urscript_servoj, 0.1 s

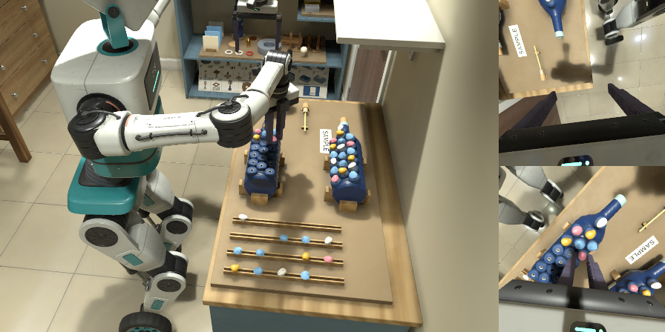R joints 97 6 -95 78 -82 87 -49, 475 22 149, 0 0 -100, 87 50 0, 25. L joints 129 66 -116 99 106 -98 114, 431 383 253, 0 0 -100, -99 12 0, 128. Torso joints 340. Base. Camera 385 -976 988, 1 72 -69, 100 -1 0
servoj([1.6923, 0.1119, -1.6633, 1.3603, -1.4377, 1.5158, -0.8551]) # right
rq_move(206) # right
servoj([2.2524, 1.1534, -2.0282, 1.7318, 1.8559, -1.7031, 1.9842]) # left
rq_move(0) # left
set_torso([0.340])
set_base([0.000, 0.000, 0.0000])

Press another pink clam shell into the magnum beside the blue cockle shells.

servoj([1.6927, 0.1104, -1.6632, 1.3593, -1.4376, 1.5162, -0.8549]) # right
rq_move(188) # right
set_base([0.000, 0.000, -0.0003])
